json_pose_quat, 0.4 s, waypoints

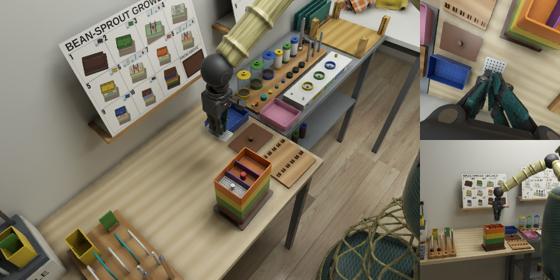R 747 37 988, 7 -1 -100, 20 98 0, 6. Base. Camera 399 642 1767, 34 -54 -77, -89 -45 -8
{"arm": {"position": [0.747, 0.037, 0.988], "rotation": [0.033, 0.102, 0.994, -0.002], "gripper": 0.006}, "base": [0.000, 0.000, 0.000]}

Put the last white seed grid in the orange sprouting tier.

{"arm": {"position": [0.631, 0.095, 1.037], "rotation": [0.001, 0.119, 0.993, 0.002], "gripper": 0.000}}
